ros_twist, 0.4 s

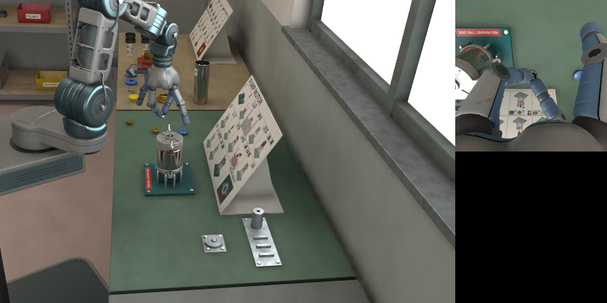R 448 -17 175, 1 0 -100, 95 30 1, 3, tips 0 -11 156, 98 0 156, 0 11 156, -101 0 154. Base. Camera -338 -1310 919, 55 66 -50, 80 -60 8

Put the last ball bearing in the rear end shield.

twist: {linear: {x: -0.072, y: -0.188, z: 0.115}, angular: {x: 0.00, y: 0.00, z: 0.00}}
gripper: {position: 0.000}
thumb: {thumb_x: 0.000, thumb_y: 0.000, thumb_z: 0.000}
index: {index_x: 0.000, index_y: 0.000, index_z: 0.000}
middle: {middle_x: 0.000, middle_y: 0.000, middle_z: 0.000}
ring: {ring_x: 0.000, ring_y: 0.000, ring_z: 0.000}
cmd_vel: {linear: {x: 0.000, y: 0.000}, angular: {z: 0.000}}
